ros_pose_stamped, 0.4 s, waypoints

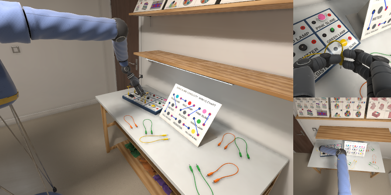R 966 -292 141, 24 -53 -81, -80 -59 15, 2, tips 0 -14 158, 15 10 160, -15 11 160. Base. Camera -34 -1015 691, 74 52 -42, 58 -82 1
pose: {position: {x: 0.9663, y: -0.2919, z: 0.1414}, orientation: {x: 0.860, y: -0.410, z: 0.232, w: 0.197}}
gripper: {position: 0.0020}
thumb: {thumb_x: 0.0000, thumb_y: -0.0136, thumb_z: 0.1584}
index: {index_x: 0.0152, index_y: 0.0104, index_z: 0.1599}
middle: {middle_x: -0.0152, middle_y: 0.0115, middle_z: 0.1600}
base: {forward: 0.0000, left: 0.0000, turn_left: 0.000}

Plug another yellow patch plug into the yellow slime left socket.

pose: {position: {x: 1.0133, y: -0.3409, z: 0.1043}, orientation: {x: 0.748, y: -0.495, z: 0.365, w: 0.249}}
gripper: {position: 0.0000}
thumb: {thumb_x: 0.0000, thumb_y: -0.0101, thumb_z: 0.1566}
index: {index_x: 0.0152, index_y: 0.0072, index_z: 0.1579}
middle: {middle_x: -0.0152, middle_y: 0.0086, middle_z: 0.1586}
base: {forward: 0.0000, left: 0.0001, turn_left: 0.000}
